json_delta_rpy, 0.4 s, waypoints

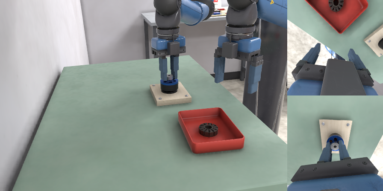R 387 -162 72, 0 0 -100, -86 52 0, 26. L 401 59 95, 0 0 -100, -23 -97 0, 94. Base. Camera 1083 309 376, -70 -59 -40, -62 78 -6

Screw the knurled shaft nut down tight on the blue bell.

{"right": {"position": {"x": 0.4, "y": -0.3, "z": -0.1}, "rotation": {"roll": 0.0, "pitch": 0.0, "yaw": -51.3}, "grip": 0.00}, "left": {"position": {"x": 0.4, "y": -0.8, "z": -0.1}, "rotation": {"roll": 0.5, "pitch": 0.0, "yaw": 0.1}}, "base": {"forward": -0.2, "left": 0.5, "turn_left": 0.0}}
